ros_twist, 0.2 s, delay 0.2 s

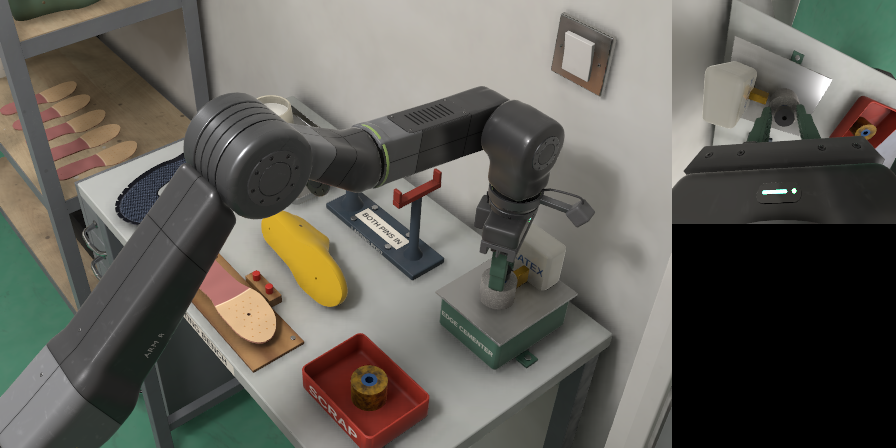R 631 -389 124, 0 0 -100, -100 3 0, 35. Base. Camera -232 -529 953, 69 31 -66, 41 -91 -1

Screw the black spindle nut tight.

twist: {linear: {x: 0.000, y: 0.000, z: 0.003}, angular: {x: 0.01, y: 0.01, z: 0.98}}
gripper: {position: 0.020}
cmd_vel: {linear: {x: 0.000, y: 0.000}, angular: {z: 0.00}}
